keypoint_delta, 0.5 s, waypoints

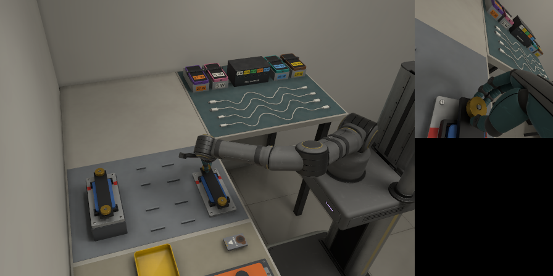R 37 938 956, 0 100 -1, 24 1 97, 19, tips 9 23 104, 23 56 105, 7 55 105. Base. Camera 988, 3 64 77, 100 -4 0

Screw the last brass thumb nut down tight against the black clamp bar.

R497498501496501518505501480t512535482i495480492m497483491 B500500500
